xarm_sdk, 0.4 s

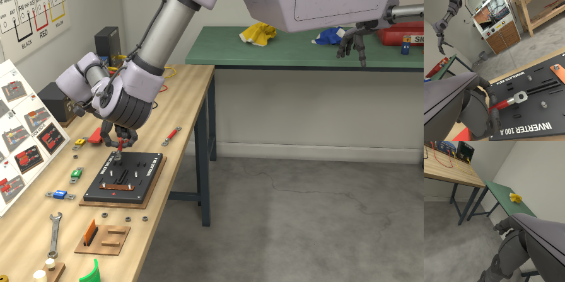R 407 -474 166, 0 0 -100, 100 0 0, 96, tips 15 -12 123, 26 105 124, 5 106 125, -16 106 122, -40 102 103. L 343 369 62, 1 1 -100, 24 97 1, 0, tips 15 -34 109, 22 -55 110, 5 -44 65, -12 -41 58, -27 -39 53. Base. Camera -881 643 704, 81 -37 -46, -42 -91 -3
right.set_servo_cartesian([407.4, -474.0, 166.0, -180.0, -0.1, 90.0])
right.set_gripper_position(850)
right.move_thumb(15.0, -12.0, 123.1)
right.move_index(25.9, 105.4, 124.4)
right.move_middle(5.0, 106.3, 125.3)
right.move_ring(-16.1, 106.2, 121.7)
right.move_little(-39.7, 102.0, 103.2)
left.set_servo_cartesian([343.1, 369.1, 61.5, 179.4, 0.3, 165.9])
left.set_gripper_position(1)
left.move_thumb(15.4, -34.4, 108.6)
left.move_index(21.6, -55.2, 110.2)
left.move_middle(5.0, -43.9, 64.7)
left.move_ring(-11.6, -41.3, 57.7)
left.move_little(-27.4, -38.5, 52.6)
base.move(0.0, 0.0, 0.0)

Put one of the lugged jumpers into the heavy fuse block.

right.set_servo_cartesian([407.7, -474.4, 166.1, -180.0, 0.0, 90.0])
left.set_servo_cartesian([321.8, 389.5, 48.0, 179.6, 0.4, 165.5])
left.set_gripper_position(0)
left.move_thumb(15.9, -38.6, 106.9)
left.move_index(21.6, -51.3, 107.8)
left.move_middle(5.0, -43.9, 64.6)
left.move_ring(-11.4, -40.8, 58.0)
left.move_little(-27.1, -38.1, 53.1)
base.move(-0.1, 0.1, 0.0)
